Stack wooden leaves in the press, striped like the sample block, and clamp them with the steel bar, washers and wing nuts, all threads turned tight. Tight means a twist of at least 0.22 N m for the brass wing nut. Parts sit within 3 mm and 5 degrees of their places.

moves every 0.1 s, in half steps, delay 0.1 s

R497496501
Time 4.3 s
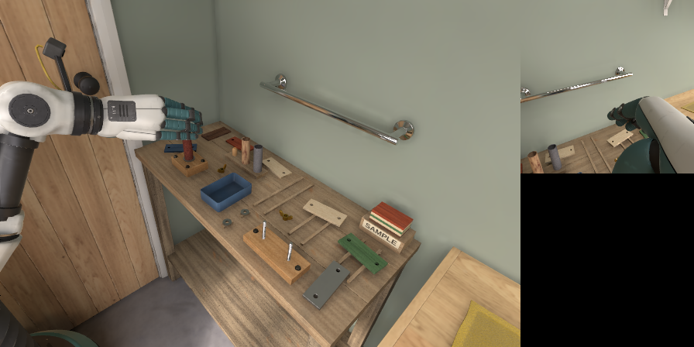C536 R458565382525566571595471493096t515488623i521606624m504606625r487607622l472604602e387604314

Rm500498500
Ri498500500m500481499r500489501l500498501
Ri496500500m500456485r500458494l502476507
Ri495500500m502446462r502437467l506446496
Rm502461457r503451448l507440468
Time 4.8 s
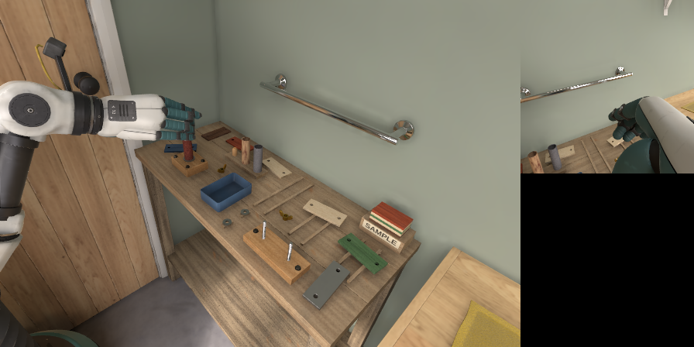C536 R458565382525566571595471493080t515488623i517606624m504560608r488561612l474575609e387604314

Ri498500500m502484470l505463455
Rl501490466
Rm500499494l500500486
Rt500501500i500499500m500500496r500501495l500501494
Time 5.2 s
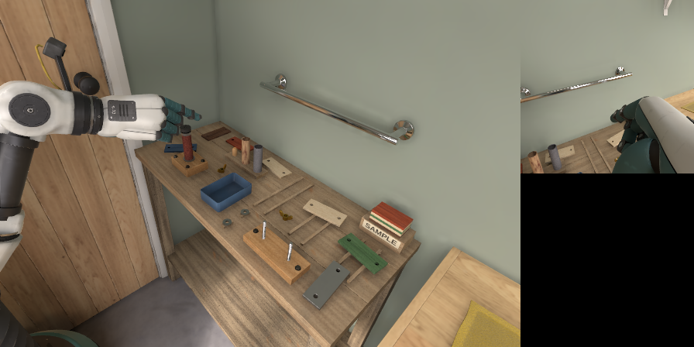C536 R458565382525566571595471493072t515488623i515605624m506544577r490539571l478538563e387604314

R502504504495496497500t500512501i500489501m500500497
R511514509487492494500t500515501i500487501
R519522515479486491500t500513498i500485494
R524526518476482489500t500511493i500486487
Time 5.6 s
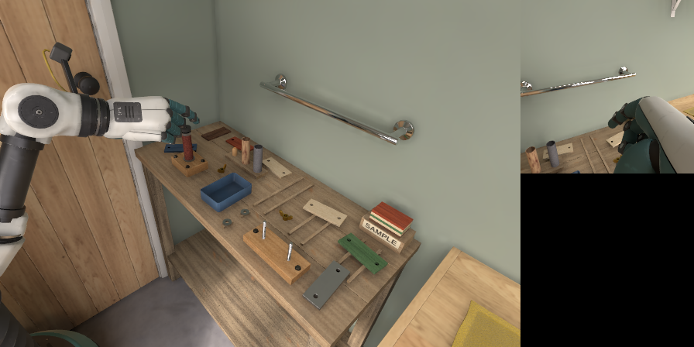C536 R460569384524571567595467501049t515503624i515590624m506544574r490540566l479539560e390604312

R529530518474480488500t500511485i500494492
R529532518474480488500t500503494i500497492
R530532517474480488500t500503493i500498495
R531534515474480488500t500503498i500497498
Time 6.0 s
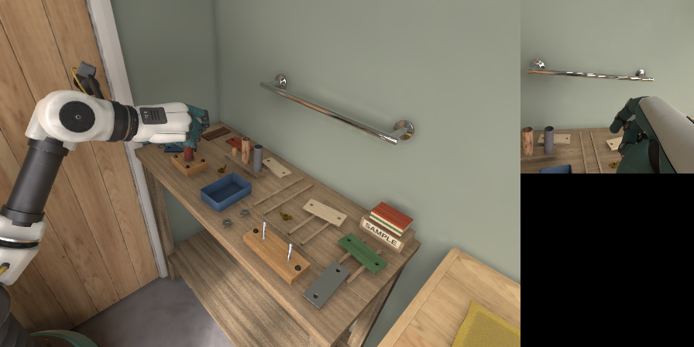C536 R467577387521581555590462522036t516511613i516581611m506544574r490540566l479539560e398602309

R532534513477480488500t500507497i500495500m500500498r500500498l500501498
R533536514477480488500t500500498i500500499m500499500r500499500l501500500
R535536513476480489500i500502499
R533536512476478489500m500500501r500500501l500500501
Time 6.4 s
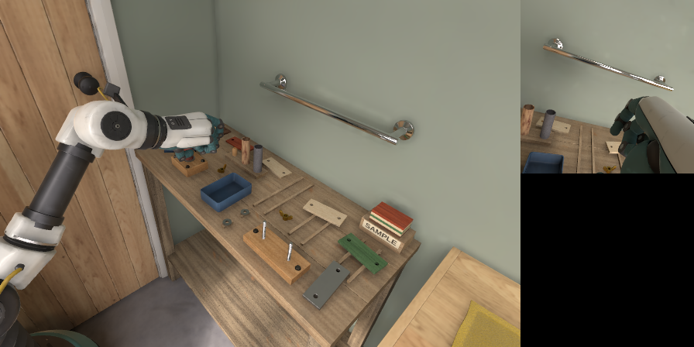C536 R475585390520588543582461542032t516514610i516579610m506543574r490540566l479539559e403599308

R531536511477478488500
R534536510477478488500
R530532510479480489500
R525526506482484491500
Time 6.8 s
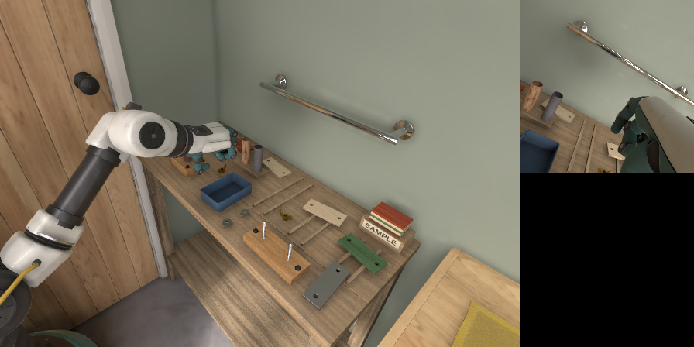C536 R482594391521593531570463561033t516513609i515580610m506544574r490540566l479539560e408596309

R514514504489490495500
R504504500
hold
hold
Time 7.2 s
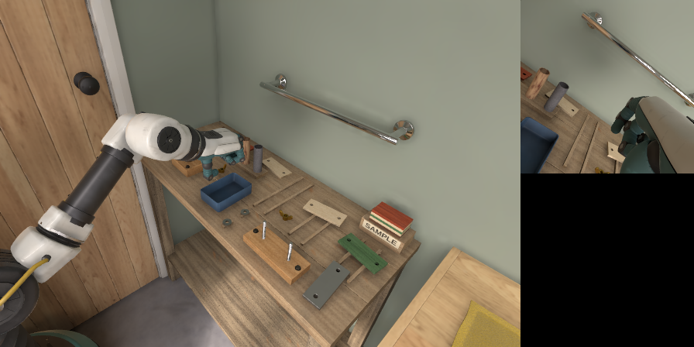C536 R485596392522594527567465566033t516513609i515580610m506544574r490540566l479539560e409595310

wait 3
R496494500
R493492500
hold
hold
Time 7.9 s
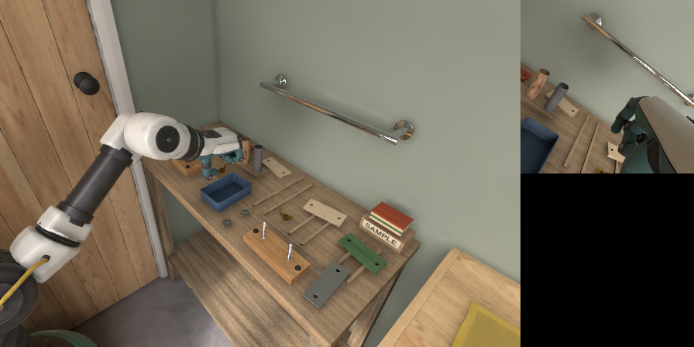C536 R484596392522594528567465566033t516513609i515580610m506544574r490540566l479539560e409595310

R498496499
hold
B501497505
B503492515
R500498500 B505486526
B508481537
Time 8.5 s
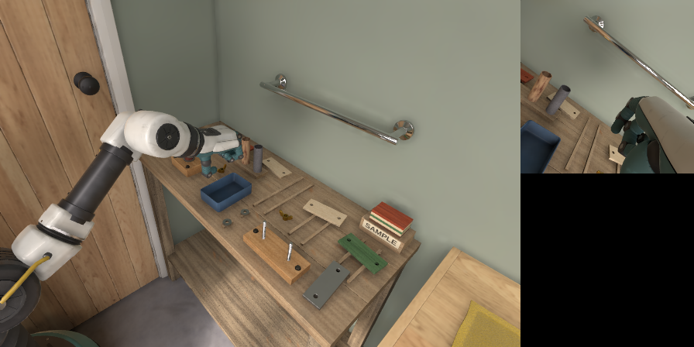C536 R484595396521593528565465568034t516513609i515580610m506544574r490540566l479539560e413595313

B510475547
B512470556
B514467564
B516464569
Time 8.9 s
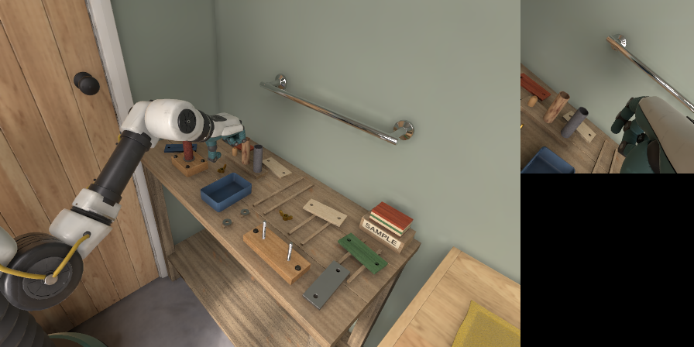C536 R483596417517594531554465576034t516513609i515580610m506544574r490540566l479539560e426595325

B517461574
B518460577
B518460579
B518460578
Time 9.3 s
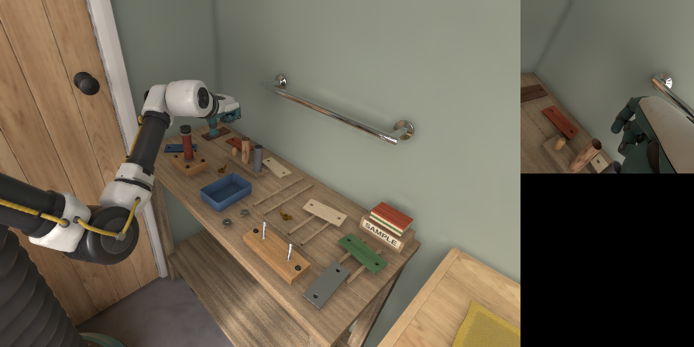C536 R475596447509594534535465587034t516513609i515580610m506544574r490540566l479539560e440595346

B518460577
B516463571
B515466565
B513470559
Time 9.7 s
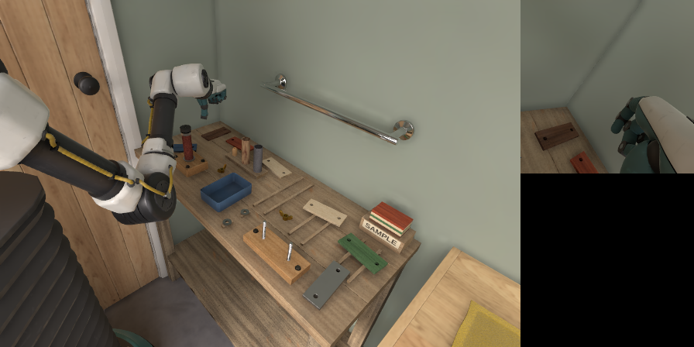C536 R461596476501594535515465593034t516513609i515580610m506544574r490540566l479539560e448595368

B511474551
B508479541
B506483531
B504489520
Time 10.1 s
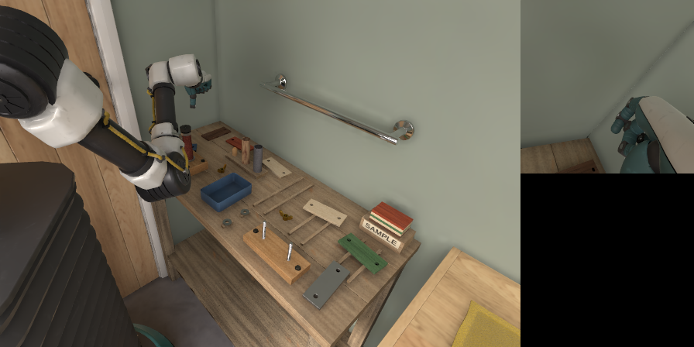C536 R447596492496594535502465594034t516513609i515580610m506544574r490540566l479539560e451595381

hold
hold
hold
hold
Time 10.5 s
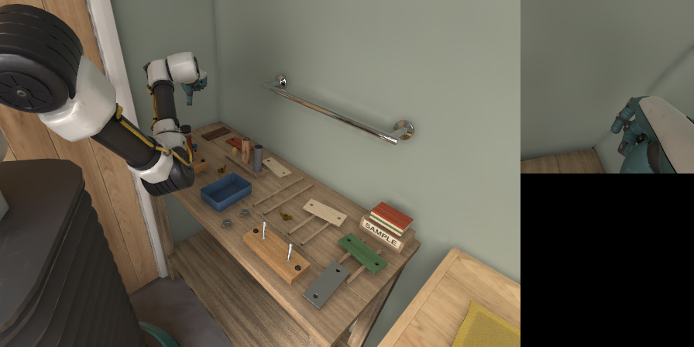C536 R445596494496594535499465594034t516513609i515580610m506544574r490540566l479539560e451595383

hold
hold
hold
hold
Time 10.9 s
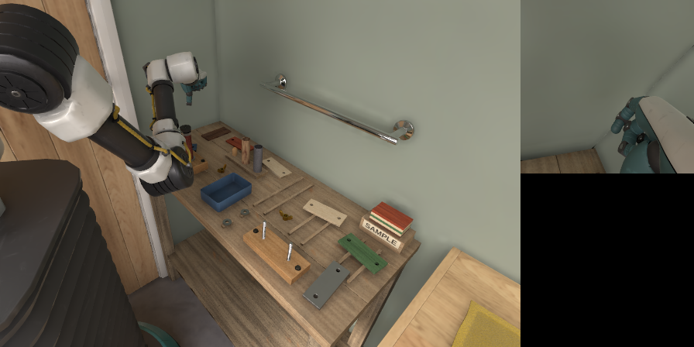C536 R446596494496594535499465594034t516513609i515580610m506544574r490540566l479539560e452595383

hold
R505508505498494492500
R511520516495488485500
R519532523492482481500
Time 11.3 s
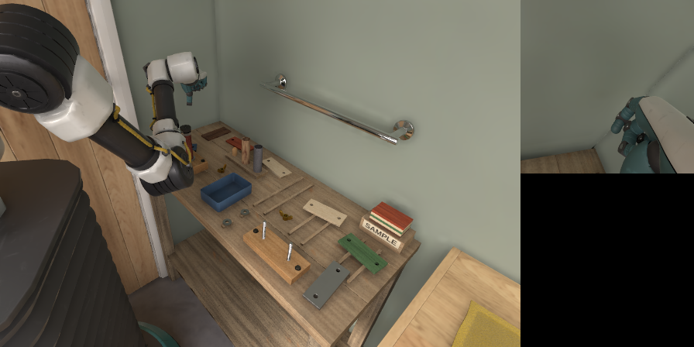C536 R446598495498594534496466594034t516513609i515580610m506544574r490540566l479539560e452594384

R524538526491478477500
R527540525493478477500
R527542525493478477500
R529542523493476477500
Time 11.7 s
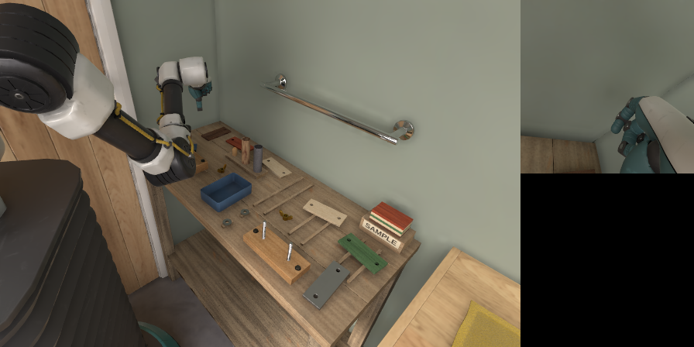C536 R452607501508595529476474594034t516513609i515580610m506544574r490540566l479539560e452591390

R531542520495476476500
R530542516495478476500
R527540515496478478500
R521534512496480480500
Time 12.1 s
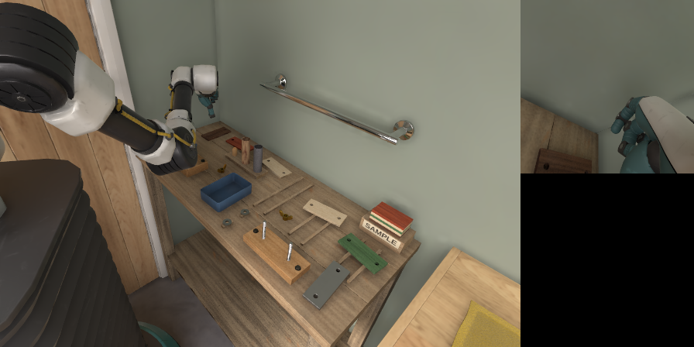C536 R459617505520594526457484589034t516513609i515580610m506544574r490540566l479539560e452587394

R516526509497484484500
R507512503
hold
hold
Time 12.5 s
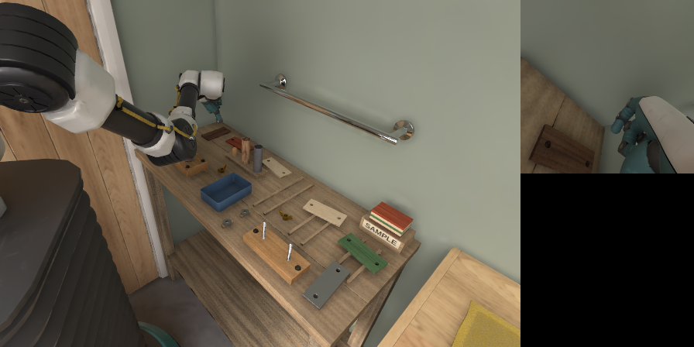C536 R463622507525593527448490585034t516513609i515580610m506544574r490540566l479539560e452585397

hold
R497504505499494494500
R496516511500486488500
R496528511499480484500
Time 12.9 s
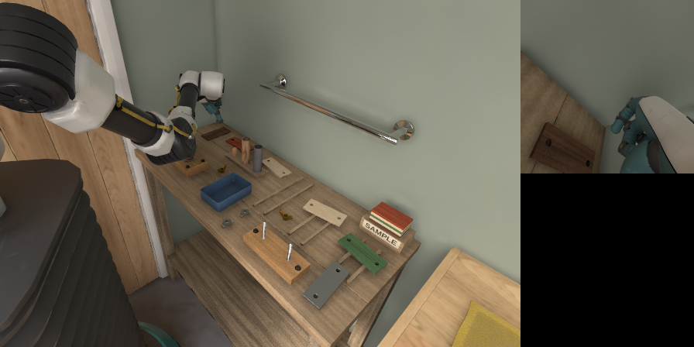C536 R462624509528592528443492582034t516513609i515580610m506544574r490540566l479539560e450584398

R500534508501480484500
R501530504501482485500
R500524498502486489500
R498512498503492493500
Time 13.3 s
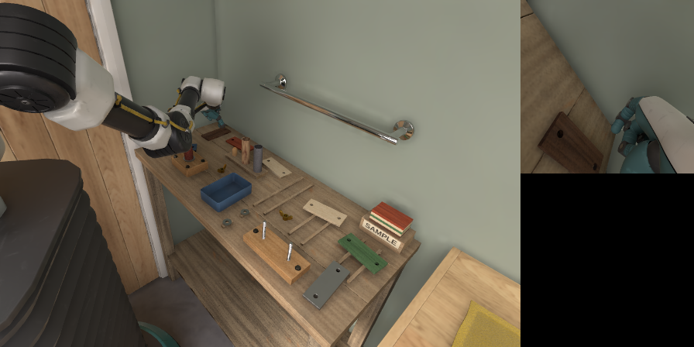C536 R463631510533589532433499574034t516513609i515580610m506544574r490540566l479539560e448582401

hold
hold
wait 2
R499494496
hold
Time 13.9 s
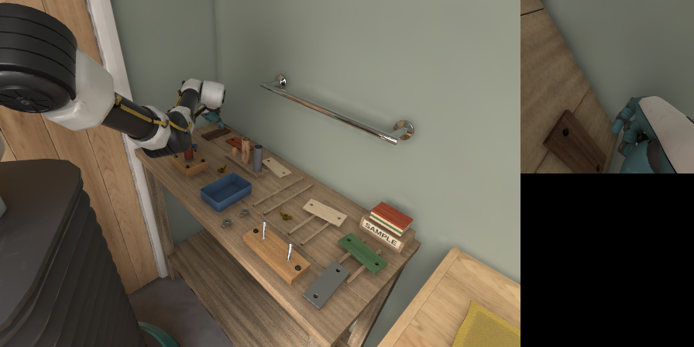C536 R463632510534588533432499573034t516513609i515580610m506544574r490540566l479539560e448582401

hold
hold
R499516496498500500500
R499536496
R497538496
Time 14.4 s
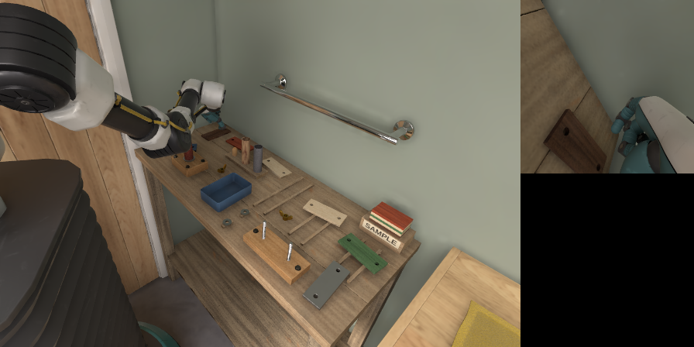C536 R463634510534589532432499573034t516513609i515580610m506544574r490540566l479539560e447582401

R498530498
R498520498
R497514496
R499506496
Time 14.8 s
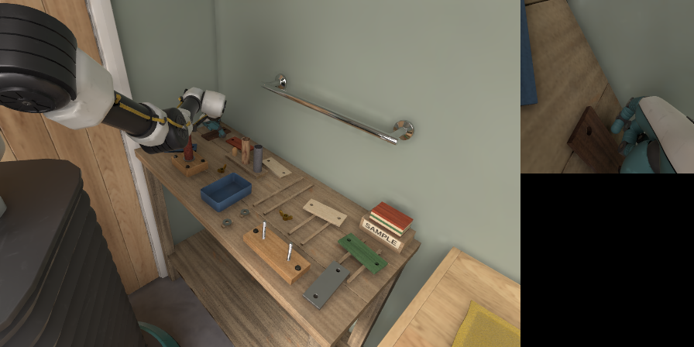C536 R463641510534589532432499573034t515513609i515580610m506544574r490540566l479539560e446581403

hold
hold
R499498496i500499500
R499494496t501505498i501495498
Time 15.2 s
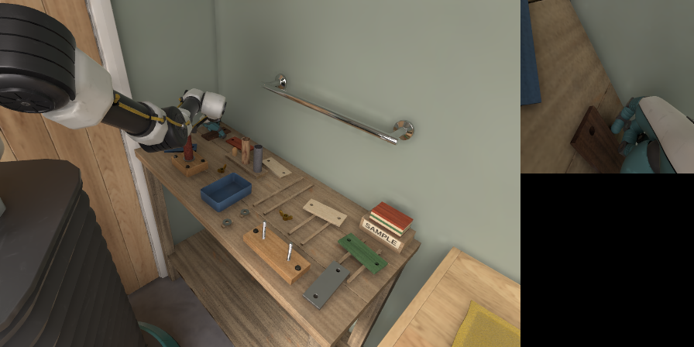C536 R463641510534588532432499573033t515513609i515580610m506544574r490540566l479539560e446580403

R499492496i501495497
Rt501505498
Rt500502499i500496499
Rt500499500i500499500
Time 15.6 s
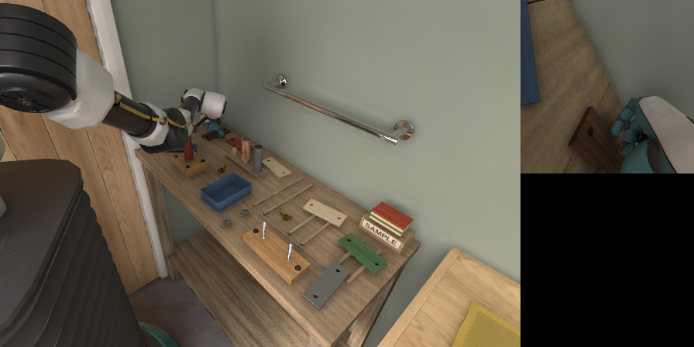C536 R463641510534589532432499573026t516518607i516575607m506544574r490540566l479539560e446581403

Rt500504499i500496499m500500499r500500499l500500499
Rt500505499m500500497r500500497l500500498
Ri501496499l501500497
Rt501506499i501495499m500500497r500500497
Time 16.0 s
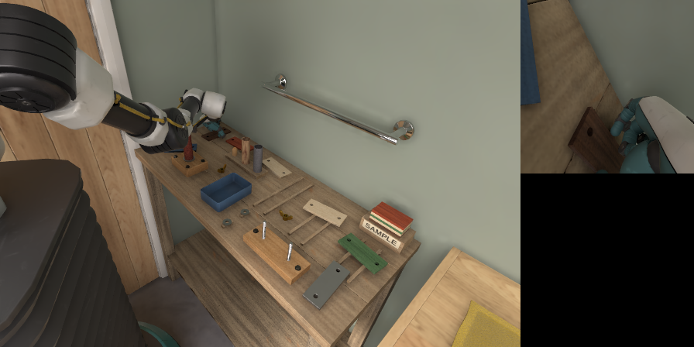C536 R463641510534589532432499573026t516518607i516575607m506544572r490540564l479539558e446581403

Ri501494499m500500498r500501498l500501498
Rt501507498i501493498m500500498r500501498
hold
R497488496t500508498i501492498m500500498r500500498l500500499
R497476496
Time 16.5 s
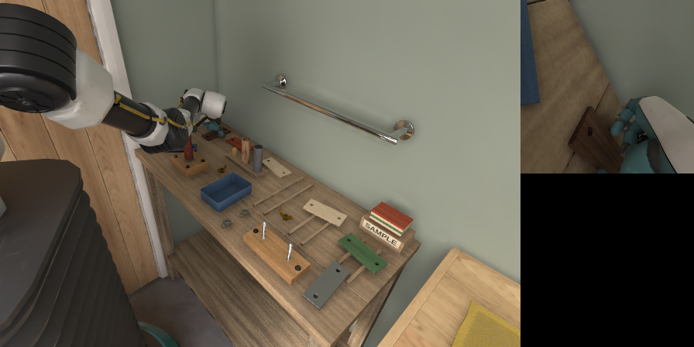C536 R463641510534589532432499573026t517518607i516575608m506544569r490541561l478540556e446581402

R500460498t500509498i501490497m500500498r500501499l501500499
R500448498500502502500
R499442496502512510500t501511497i502489496r499501499l500501499
R499442496501522516500
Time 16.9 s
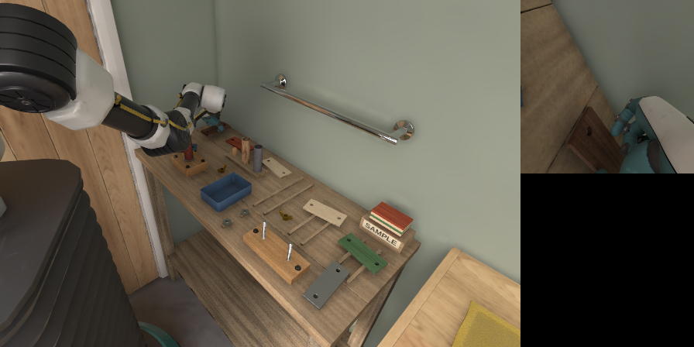C536 R463632510533589532433498574026t516518607i516575608m506544567r490542560l479540555e449583400

R497442495506524519500t501512497i502488496m500501499r500500498l500500499
R494442491510524520500
R495444483514522520500t501514496i502486495m500500498l501500499
R495444476520522518500
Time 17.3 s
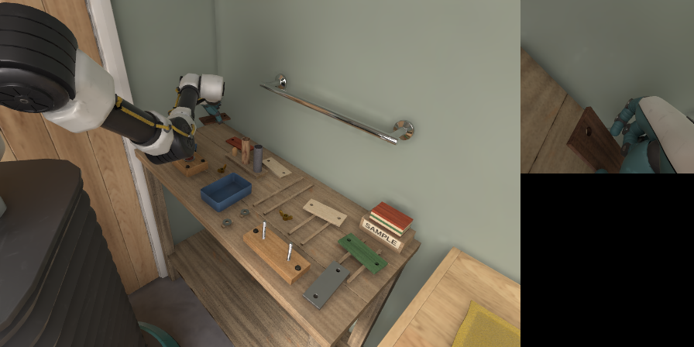C536 R462621509525591532448485584026t516519607i517575608m506545566r490542558l478541553e452586395

R497448464522520518500
R497448452522518518500t501516495i502485494m500501499r499501499l500501499
R496448440522516516500
R493450432522516516500t501517494i503483493m500501499r500501498l500500499
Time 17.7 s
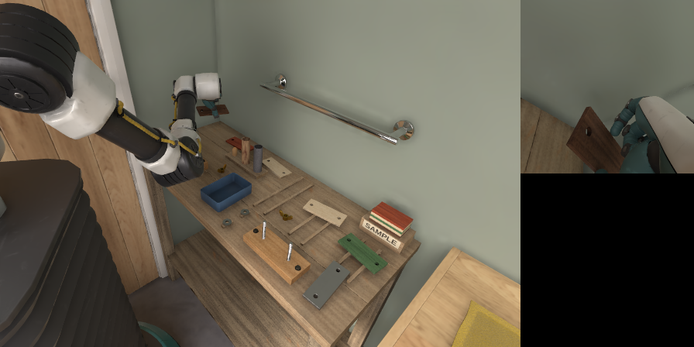C536 R461610501519588543463466587026t516519607i516575608m506545565r490542558l479542552e460593380

R490456439519514513500
R490464451514510509500
R493478473507506507500
hold
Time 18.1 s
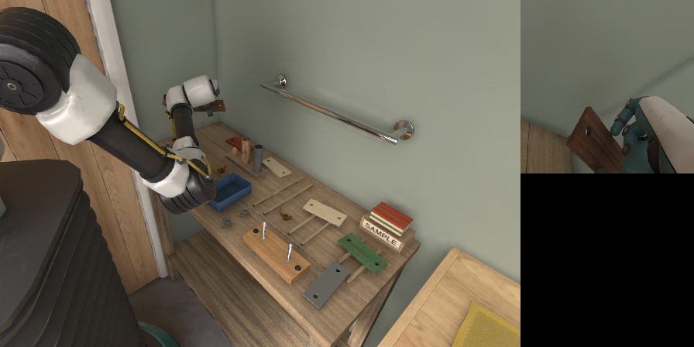C536 R460602490516584552475453584026t517519608i517575608m506545564r490543556l478541552e466596369

hold
R500498500
hold
hold
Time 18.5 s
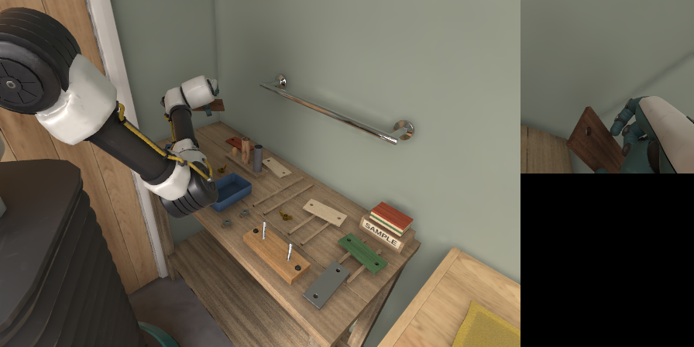C536 R460602490515584552475452584026t517519608i517575608m506545564r490543556l478541552e466596369

B500500497
B498502487
B496504472
B495505458
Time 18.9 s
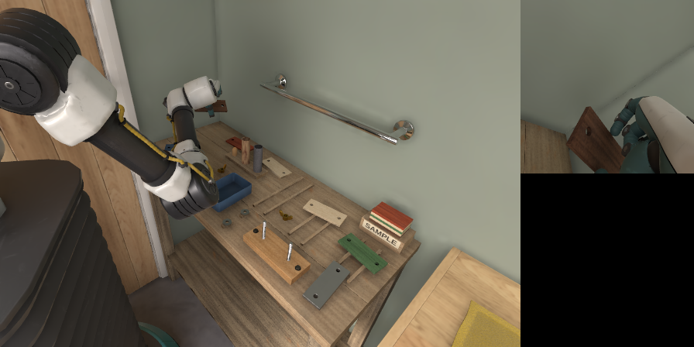C536 R466602486518584551479453586026t517519608i517575608m506545564r490543556l478541552e467596365

B494506446
B493508438
B492509431
B491509428
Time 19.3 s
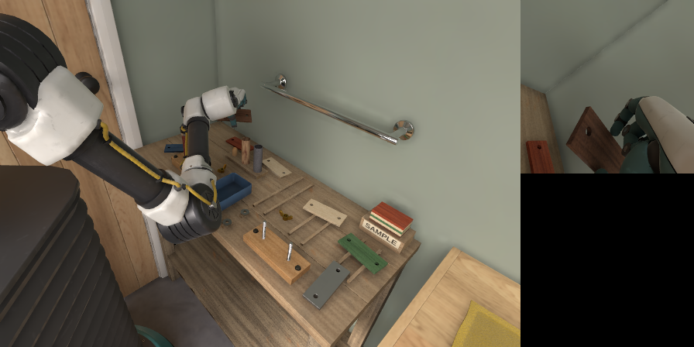C536 R490602466526584547494452588026t517519608i517575608m506545564r490543556l478541552e470596346

B491509426
B492509428
B493508435
B494507444
